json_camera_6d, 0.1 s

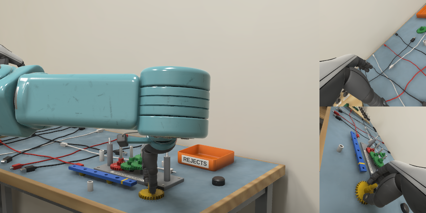R -19 178 983, 0 97 25, -12 -25 96, 24, tips 15 27 124, 23 66 126, 6 66 125. L -448 -55 1298, 1 98 17, -62 14 -77, 96, tips 15 12 123, 21 -106 124, 4 -106 125. Base. Camera 375, -1 -98 -17
{"right": {"position": [-0.019, 0.178, 0.983], "rotation": [-0.992, 0.026, -0.120, -0.123, -0.247, 0.961], "gripper": 0.024, "thumb": [0.015, 0.027, 0.124], "index": [0.023, 0.066, 0.126], "middle": [0.006, 0.066, 0.125]}, "left": {"position": [-0.448, -0.055, 1.298], "rotation": [0.784, 0.103, -0.613, -0.621, 0.139, -0.771], "gripper": 0.096, "thumb": [0.015, 0.012, 0.123], "index": [0.021, -0.106, 0.124], "middle": [0.004, -0.106, 0.125]}, "base": [0.000, 0.000, 0.000]}

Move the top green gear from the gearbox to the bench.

{"right": {"position": [-0.019, 0.157, 0.979], "rotation": [-0.994, 0.025, -0.107, -0.110, -0.248, 0.962], "gripper": 0.024, "thumb": [0.015, 0.027, 0.124], "index": [0.023, 0.066, 0.126], "middle": [0.006, 0.066, 0.125]}, "left": {"position": [-0.448, -0.055, 1.298], "rotation": [0.784, 0.103, -0.613, -0.621, 0.139, -0.771], "gripper": 0.096, "thumb": [0.015, 0.012, 0.123], "index": [0.021, -0.106, 0.124], "middle": [0.004, -0.106, 0.125]}, "base": [0.000, 0.000, 0.000]}
